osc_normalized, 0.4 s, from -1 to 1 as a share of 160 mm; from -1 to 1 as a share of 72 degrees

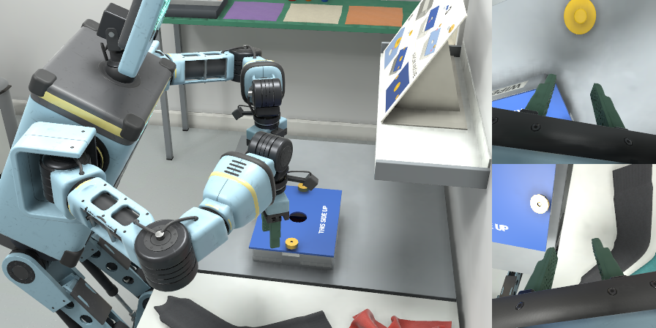R 481 -202 160, 0 0 -100, 38 -93 0, 50. L 436 149 116, 0 0 -100, 55 83 0, 50. Base. Camera 597 -1306 1041, -13 84 -53, 99 13 -2

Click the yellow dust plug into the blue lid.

[-0.102, -0.150, 0.077, 0.000, 0.000, 0.000, 0.09, -0.218, 0.113, -0.080, 0.000, 0.000, 0.000, 0.09, 0.000, 0.000, 0.000]
